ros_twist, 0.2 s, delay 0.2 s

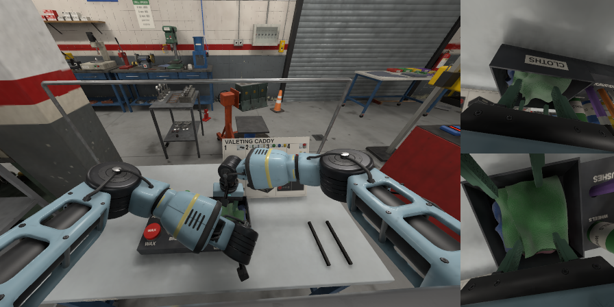R 456 -5 890, -9 11 -99, 0 99 11, 60. L 352 -17 891, 49 9 -87, 0 99 10, 60. Base. Camera 96 -4 1456, 79 -4 -62, -5 -100 0

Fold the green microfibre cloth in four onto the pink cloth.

right_twist: {linear: {x: 0.001, y: 0.000, z: 0.011}, angular: {x: -0.05, y: 0.00, z: 0.00}}
right_gripper: {position: 0.060}
left_twist: {linear: {x: 0.000, y: 0.000, z: 0.011}, angular: {x: -0.05, y: 0.00, z: 0.00}}
left_gripper: {position: 0.060}
cmd_vel: {linear: {x: 0.000, y: 0.000}, angular: {z: 0.00}}
